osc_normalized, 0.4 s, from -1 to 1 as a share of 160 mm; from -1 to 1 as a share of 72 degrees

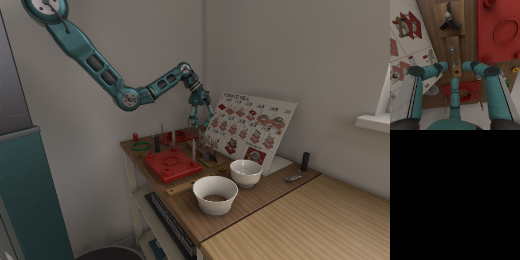R 488 -284 149, -1 0 -100, -35 94 0, 34, tips 0 -26 152, 22 13 152, -22 13 152. Base. Camera -310 -681 420, 84 44 -32, 46 -89 -1

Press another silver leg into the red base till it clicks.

[0.015, 0.006, -0.020, 0.000, 0.000, 0.000, 0.52, 0.000, 0.000, 0.000, 0.000, 0.000, 0.000, 0.000, 0.000, 0.000, 0.000, 0.000, 0.000]
